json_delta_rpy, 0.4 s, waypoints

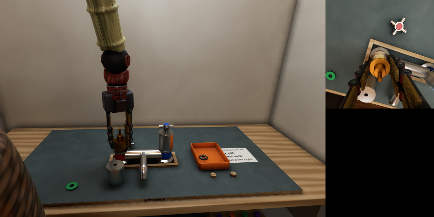R 584 -63 99, 1 0 -100, 57 -82 0, 41. Base. Camera -3 -287 448, 93 12 -34, 14 -99 3

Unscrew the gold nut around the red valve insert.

{"arm": {"position": {"x": 0.4, "y": 0.1, "z": 0.4}, "rotation": {"roll": -0.5, "pitch": -0.1, "yaw": 54.2}, "grip": 0.24}, "base": {"forward": -0.1, "left": 0.0, "turn_left": 0.0}}
